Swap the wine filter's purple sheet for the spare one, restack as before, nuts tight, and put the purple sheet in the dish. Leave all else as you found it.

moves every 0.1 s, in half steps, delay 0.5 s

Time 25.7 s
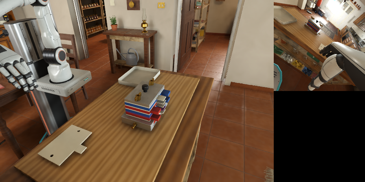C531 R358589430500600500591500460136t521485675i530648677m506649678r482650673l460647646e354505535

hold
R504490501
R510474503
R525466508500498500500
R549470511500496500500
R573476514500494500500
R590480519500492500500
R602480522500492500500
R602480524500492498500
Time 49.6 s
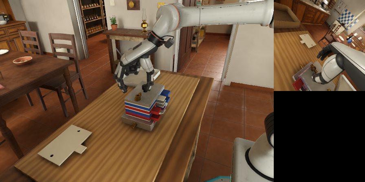C531 R494587405500600500400500506070t522520677i534610678m509611678r486557594l470556585e620525364

Rt501510497i499492498m500494498r500500497l500500498
Rt500502500i500499500m500497500r500500499l500500499
R502502500t500504499i500497499m500498499
R505514505500496500500t501514497i499494498m500496498r500500498l500500498
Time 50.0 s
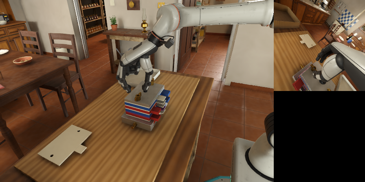C531 R494587405500600500400500506043t522531677i534595678m509596678r486557594l470556585e621525364

R509524509t499500500i500501500m500501500r500500501l500500501
R509530509500496502500t500503500i500499500m500498500r499500500l501500500
R507532505t499492503i501505502m500503502r500500502l501500502
R504528503
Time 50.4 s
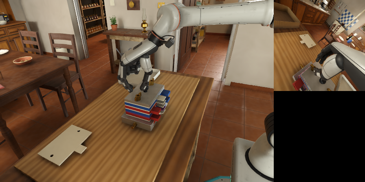C531 R494587405500600500400500506028t522541676i533590678m509590677r486557593l470556584e621525364

R502522500500492500500l500500501
R500510500502470500500t500499500
R500502500500452500500i500501500
R498500500500440500500
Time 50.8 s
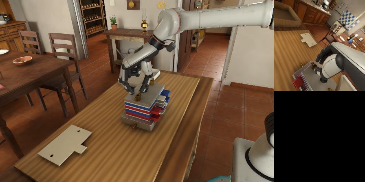C531 R495593406499600500400499503022t522546675i533588677m509589677r486557593l470556584e621525364

R498500500500430500500
R498500498498426498500
R498500498498428498500
R500500500496464497500t499494499i500505499m500506500
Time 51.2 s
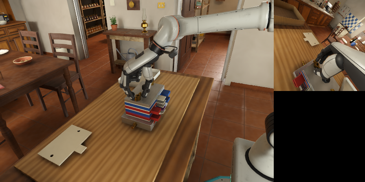C531 R495597406499600501401499488028t521542677i534591678m509591678r486557594l470555585e617526366

R502498500496522497500t499488499i500512499m500511500
R504496501498558500500t499487499i500510500
R506496501500568502500t500494500
R506498501500568502500
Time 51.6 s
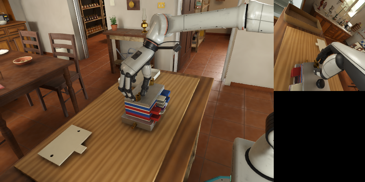C531 R495597406499600502416500445029t522541677i534592678m509591678r486557594l470555585e607528373

R506498501502564502500t500502501
R504496499502552502500
R504496499502526502500
hold
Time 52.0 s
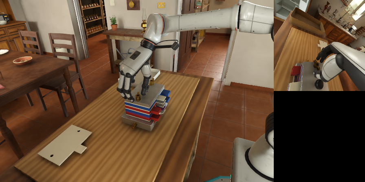C531 R495597406500600500411500455051t521529676i534602678m509601678r486557594l470556585e611527370

hold
hold
R486498510500498498500
R471496522
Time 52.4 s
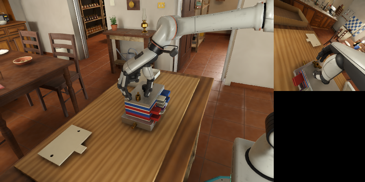C531 R495597406499600499400499495051t521530677i534603678m509602678r486557594l470556585e619525365

R460498525
R459498517
R452498495502500500500
R449498473t500503499
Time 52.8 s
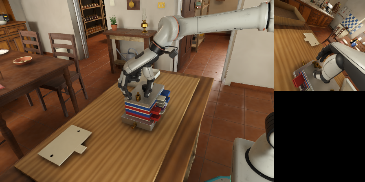C531 R495597407499600500400499495050t521531677i534603678m509602678r486557594l470556585e618526365

R471498448
R503498436t503505499
R539496449
R562498476t504500500
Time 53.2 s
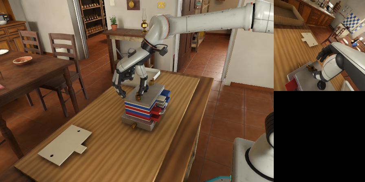C531 R488597411500600500400500495053t521528677i534603678m509602678r486557594l470556585e611527369

R563498513t503497501
R546498545t502496501
R512500560t500495501
R480500558t498496501
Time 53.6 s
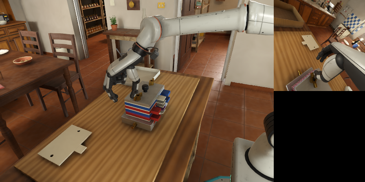C531 R482596400501600501400501494047t519534676i534603678m509602678r486557594l470556585e612526367

R453500536t496497501
R439500504t495500500
R450500467
R474498442t499505499
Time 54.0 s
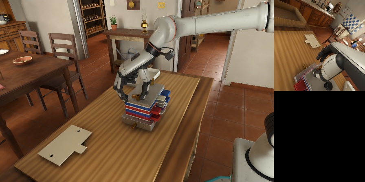C531 R493596404499600501400499495048t525533676i534603678m509602678r486557594l470556585e617526366

R513496437t502505499
R545498450t506503500
R563498482
R562498519t505496501
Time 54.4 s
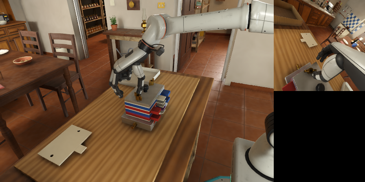C531 R483597409501600500400501495055t520526677i534603678m509602678r486557594l470556585e607527370

R538498550t502495501
R507498564t500495501
R473500553t498495500
R447500531t496497500
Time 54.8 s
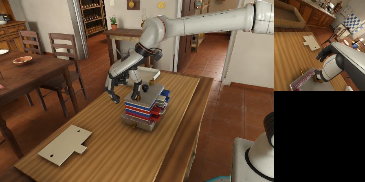C531 R486596398500600501400500494045t520536676i534603678m509602678r486557594l470556585e616526365

R440500494t496500500
R451498461t497504500
R484498441t499506499
R519498436t504506499
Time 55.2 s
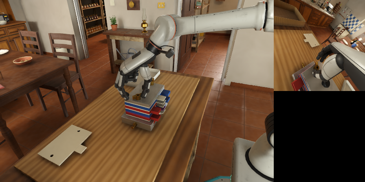C531 R492596408500600501400500495051t525530677i534603678m509602678r486557594l470556585e614526368

R550498456t506502500
R566498487t506498501
R557498526t504496501
R535498553t502495501
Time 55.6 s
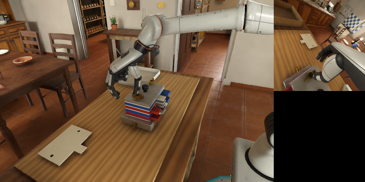C531 R480596406501600501400501494054t516527677i534603678m509602678r486557594l470556585e608527369

R500500561t499495501
R467500552
R444500523t496498500
R439500488t496502499
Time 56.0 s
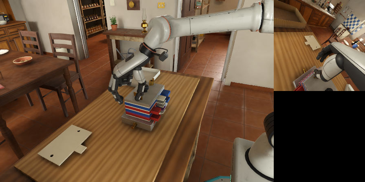C531 R489596399500600501400500495046t522535676i534603678m509602678r486557594l470556585e617526365

R460498454t497504499
R489496436t500506499
R527496439t504505500
R556498459t506502501
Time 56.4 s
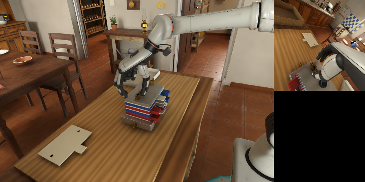C531 R489596410500600500400500495054t525527677i534603678m509602678r486557594l470556585e613526368

R565498497t505498501
R556498532t504495501
R525500556t501494501
R496500560
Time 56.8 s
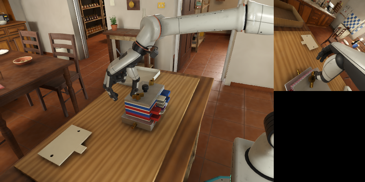C531 R481596404501600501400501494050t516531676i534603678m509602678r486557594l470556585e608527369

R478500541t497496500
R477498519t496499500
R487498504t497500500
Rt498502500
